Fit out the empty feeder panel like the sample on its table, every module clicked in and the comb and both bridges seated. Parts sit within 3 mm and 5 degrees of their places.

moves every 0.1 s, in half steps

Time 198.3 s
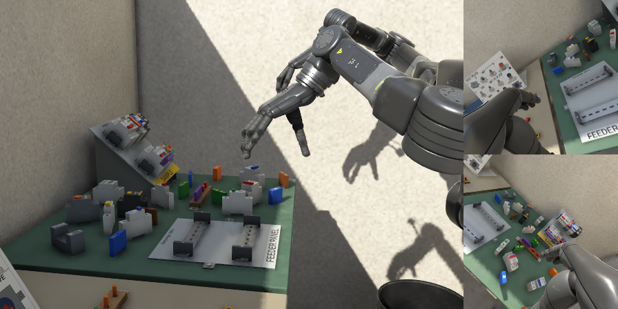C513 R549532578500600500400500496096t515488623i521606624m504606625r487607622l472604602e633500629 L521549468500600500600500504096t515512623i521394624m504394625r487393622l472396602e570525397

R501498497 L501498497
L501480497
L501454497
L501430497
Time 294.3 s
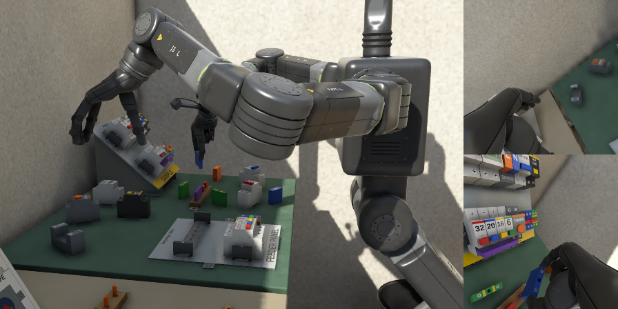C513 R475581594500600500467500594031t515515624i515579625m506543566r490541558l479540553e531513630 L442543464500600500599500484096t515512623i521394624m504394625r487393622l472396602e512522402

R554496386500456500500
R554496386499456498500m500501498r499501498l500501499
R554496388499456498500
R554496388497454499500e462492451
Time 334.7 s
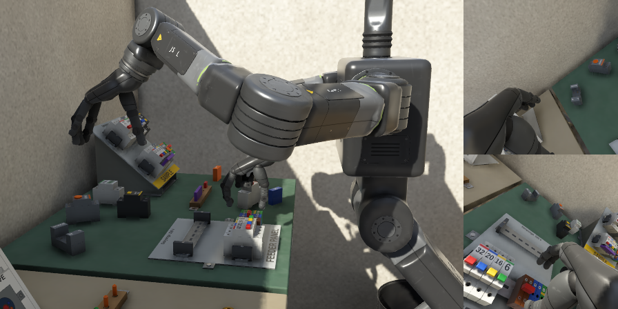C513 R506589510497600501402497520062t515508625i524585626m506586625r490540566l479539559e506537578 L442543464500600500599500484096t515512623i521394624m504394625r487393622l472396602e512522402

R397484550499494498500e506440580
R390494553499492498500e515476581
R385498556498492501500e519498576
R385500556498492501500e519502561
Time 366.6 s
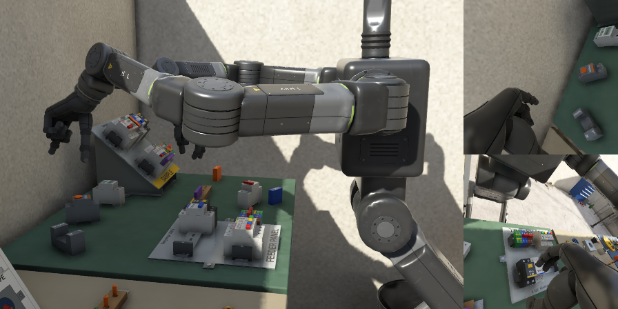C513 R471565542499600500559500419052t515513624i524580626m506580625r490540566l479540559e514520608 L410560489484596477581499441070t515511623i515395624m506457575r490460566l478461560e492526432

R479444583500564500500l500499501e547472576 L489600511497504503500
R479444583500564500500 L493584509499504503500
R480444580500564500500 L495570509499504503500
R480444580500566500500 L496570506499504503500
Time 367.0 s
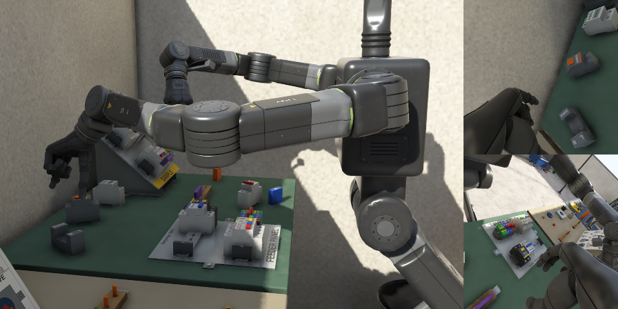C513 R466553560500600500516500401052t515513624i524580626m506580625r490540566l479539560e524515623 L408579491482595476579500439070t515511623i515395624m506457575r490460566l478461560e492535434

R480444580500564500500 L495566504
R480450576500558500500e544470538 L497564503500502500500
R483462562500550500500 L499560503
R491476541500534500500 L500546500
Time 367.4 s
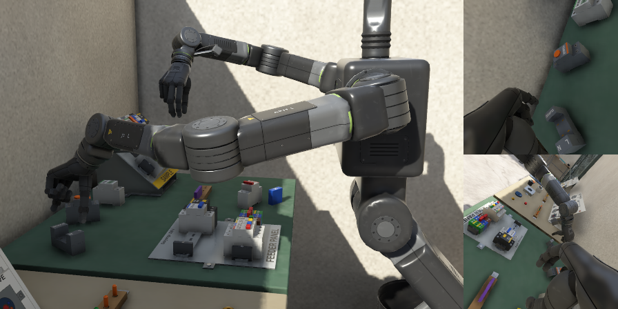C513 R462544575500600500473500404052t515513624i524580626m506580625r490540566l479539560e534509632 L406593492481595476578500437070t515511623i515395624m506457575r490460566l478461560e492542436

R499488518500516500500 L501520497
hold
R501498497
L502496499
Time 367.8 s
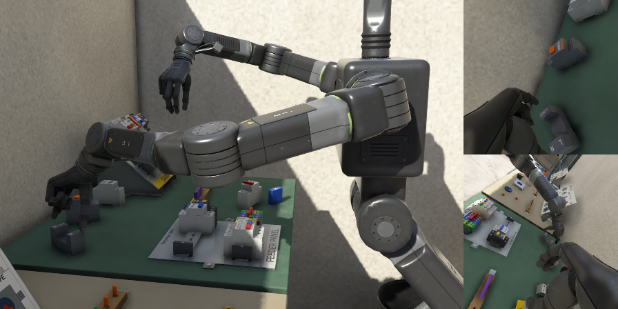C513 R461542578500600500466500406052t515513624i524580626m506580625r490540566l479539560e536509633 L406596492481595476578500437070t515511623i515395624m506457575r490460566l478461560e493543436

hold
hold
R503498497
R502498495 L504496500
R502498495
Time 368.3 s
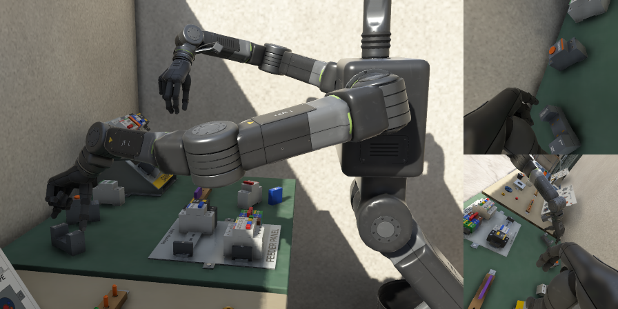C513 R461543577500600500466500406052t515513624i524580626m506580625r490540566l479539560e535509633 L406596492481595476578500437070t515511623i515395624m506457575r490460566l478461560e493543436

hold
hold
L502496499
hold
hold
hold
hold
hold
hold
hold
L502498499
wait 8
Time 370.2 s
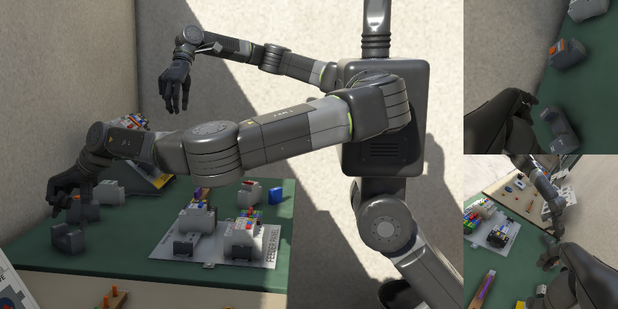C513 R461543577500600500466500406052t515513624i524580626m506580625r490540566l479539560e535509633 L407596492481595476578500437070t515511623i515395624m506457575r490460566l478461560e493543436

L501510497499500503500t500493501i500507501
L498522496t500490501i500510501
L500526496t500491501
L501520497t500493500i500506500
